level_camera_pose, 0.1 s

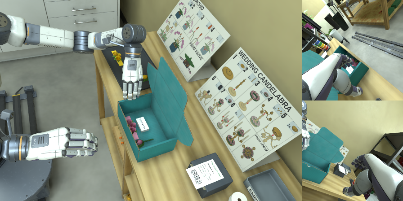R -122 639 336, 63 76 14, 74 -64 18, 74, tips 15 2 125, 21 91 126, 4 91 126, -13 92 122, -27 92 108. L -11 768 681, 0 100 1, -4 -1 100, 77, tips 15 -1 124, 21 -92 126, 4 -93 125, -13 -93 122, -27 -94 108. Base. Camera 1718, 9 77 63, 99 -11 0
R469660334563576514574436518074t500500500i500500500m500500500r500500500l500500500 L497692420500600501496499600077t500500500i500500500m500500500r500500500l500500500 B500500500

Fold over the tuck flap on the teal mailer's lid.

R469660334563576514574436518075l499502500 B502498504
